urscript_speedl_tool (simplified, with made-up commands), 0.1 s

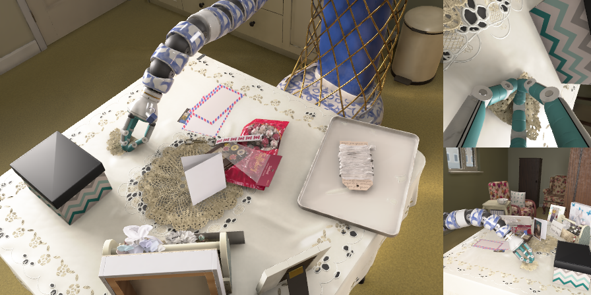R -350 853 806, -50 66 -57, -87 -38 33, 0, tips 0 -6 148, 5 3 148, -7 8 148. Camera 870, -7 74 67, 100 9 0

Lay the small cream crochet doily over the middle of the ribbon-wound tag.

speedl(in_tool([0.047, 0.024, -0.050, 0.00, 0.00, 0.00]), a=5)
rq_move(221)
set_thumb([0.000, 0.000, 0.000])
set_index([0.000, 0.000, 0.000])
set_middle([0.000, 0.000, 0.000])
